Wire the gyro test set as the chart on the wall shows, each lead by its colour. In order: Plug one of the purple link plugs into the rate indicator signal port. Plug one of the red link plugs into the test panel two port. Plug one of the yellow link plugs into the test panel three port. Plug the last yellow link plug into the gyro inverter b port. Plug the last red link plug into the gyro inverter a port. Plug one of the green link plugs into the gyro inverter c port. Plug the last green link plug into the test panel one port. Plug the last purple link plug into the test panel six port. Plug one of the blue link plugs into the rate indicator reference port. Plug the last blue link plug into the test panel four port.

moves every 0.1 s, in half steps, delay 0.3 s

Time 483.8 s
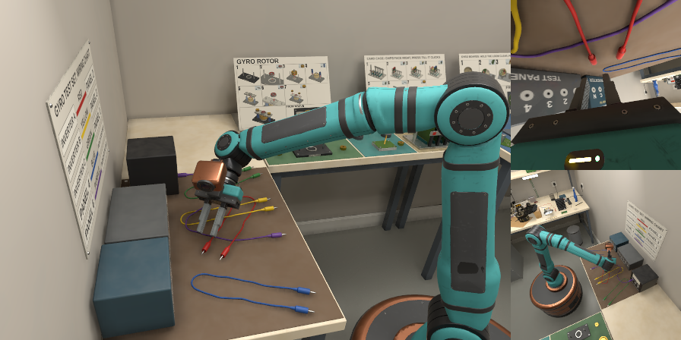C531 R475654427474563427594500467026

R499552487
R501546491
R500532496
R504520498
hold
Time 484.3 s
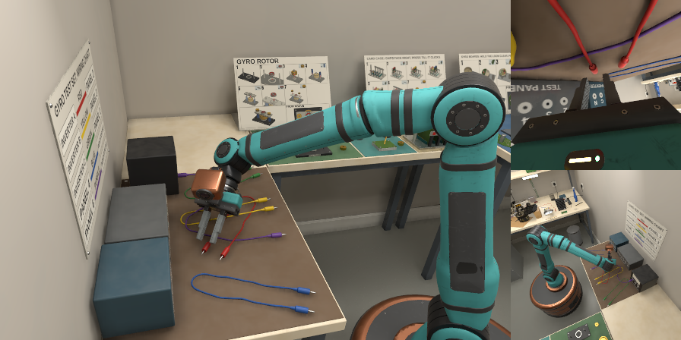C531 R475661426474564428594500466026

hold
hold
R501498498501500498474
hold
hold
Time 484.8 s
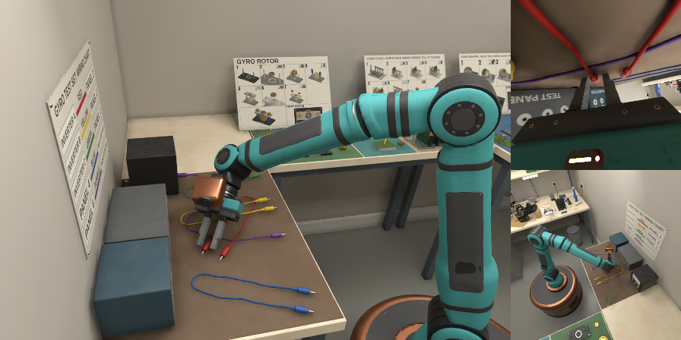C531 R475664426474564428594500466026

R501498498500500500500
R501496498
R501486498
R501472498
R503452499
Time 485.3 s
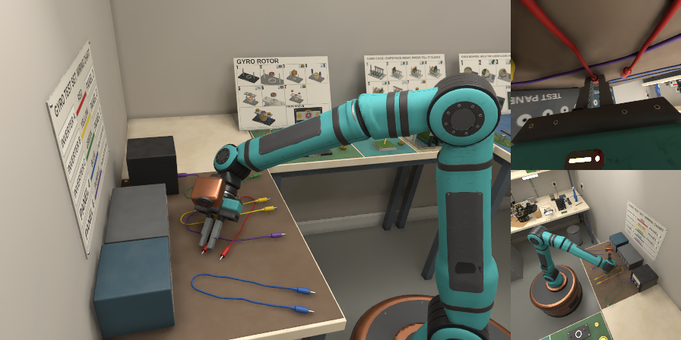C531 R475664426474564428594499466012

R503440499
R503448499
hold
hold
hold
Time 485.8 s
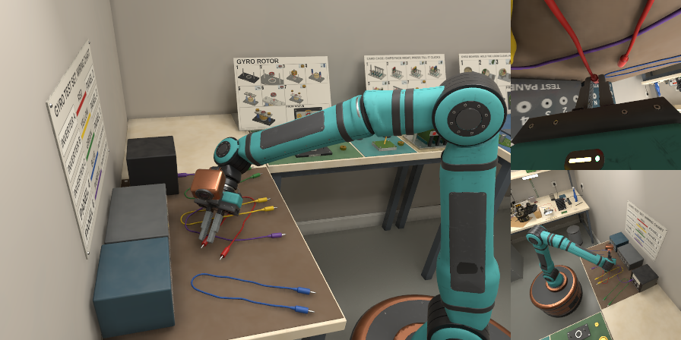C531 R475656426474564428594500466012

hold
hold
R501482498500504500500
R499466497500510500500
R494454499500528500500
R488450500501548503500
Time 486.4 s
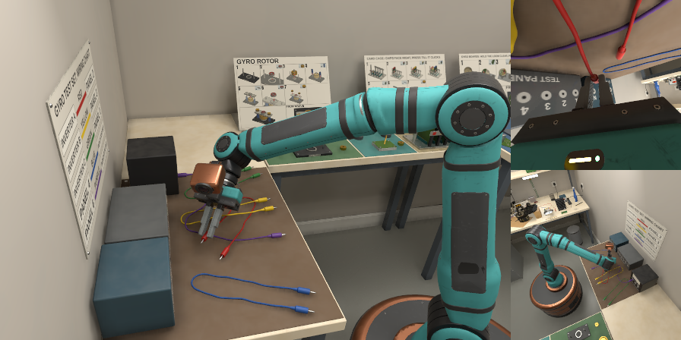C531 R475655426474564428594499466012

R485458502501564503500
R481466504501574503500
R481472507502578501500
R481472507502580501500
R485474509501582503500
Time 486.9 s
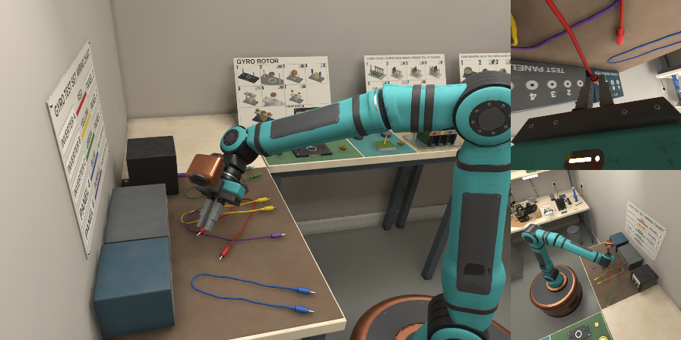C531 R473648426458564436584499445012

R485476509500580504500
R480492506500574504500
R472512504500564504500
R463532498500544504500
R459546493501526503500
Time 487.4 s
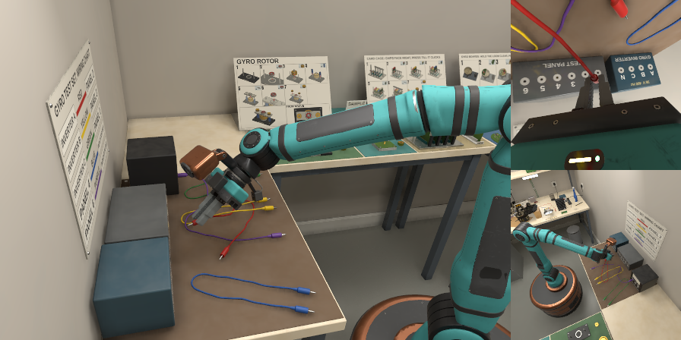C531 R469643428432564464546499411012

R465544492
R474534493
R486520496
R494508499
hold
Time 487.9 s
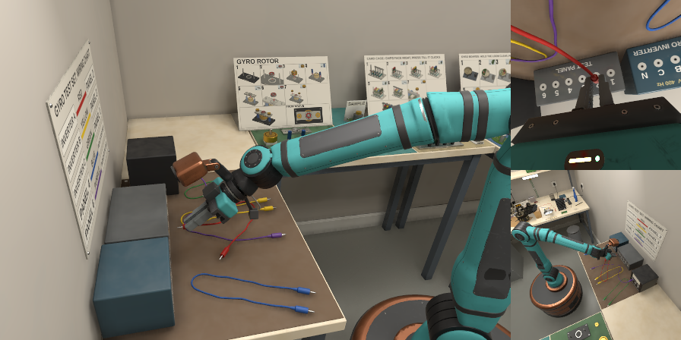C531 R462650427424563481524500403012

hold
hold
R498500499
R493500500499500502500
R491500499
